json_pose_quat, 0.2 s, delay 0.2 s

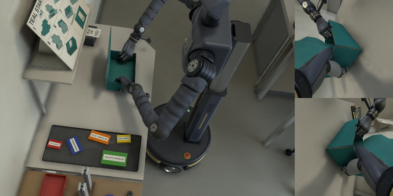R 472 -173 32, 57 9 -82, -11 99 4, 5, tips 11 35 124, 22 54 125, 5 55 124, -13 55 121, -26 54 109. L 453 65 33, 57 0 -82, -5 100 -4, 5, tips 14 -37 123, 22 -57 125, 4 -58 124, -13 -57 121, -27 -58 109. Base. Camera 329 1092 1531, -3 -55 -83, -99 -10 10
{"right": {"position": [0.472, -0.173, 0.032], "rotation": [0.300, -0.046, 0.952, 0.035], "gripper": 0.005, "thumb": [0.011, 0.035, 0.124], "index": [0.022, 0.054, 0.125], "middle": [0.005, 0.055, 0.124], "ring": [-0.013, 0.055, 0.121], "little": [-0.026, 0.054, 0.109]}, "left": {"position": [0.453, 0.065, 0.033], "rotation": [0.301, -0.028, 0.953, -0.011], "gripper": 0.005, "thumb": [0.014, -0.037, 0.123], "index": [0.022, -0.057, 0.125], "middle": [0.004, -0.058, 0.124], "ring": [-0.013, -0.057, 0.121], "little": [-0.027, -0.058, 0.109]}, "base": [0.000, 0.000, 0.000]}

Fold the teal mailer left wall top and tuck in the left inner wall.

{"right": {"position": [0.468, -0.133, 0.033], "rotation": [0.299, -0.026, 0.953, 0.030], "gripper": 0.000, "thumb": [0.011, 0.051, 0.119], "index": [0.021, 0.044, 0.121], "middle": [0.005, 0.054, 0.124], "ring": [-0.012, 0.053, 0.121], "little": [-0.026, 0.052, 0.108]}, "left": {"position": [0.463, 0.108, 0.032], "rotation": [0.302, -0.010, 0.953, -0.020], "gripper": 0.000, "thumb": [0.016, -0.051, 0.118], "index": [0.021, -0.046, 0.121], "middle": [0.004, -0.054, 0.123], "ring": [-0.012, -0.055, 0.120], "little": [-0.028, -0.057, 0.109]}}
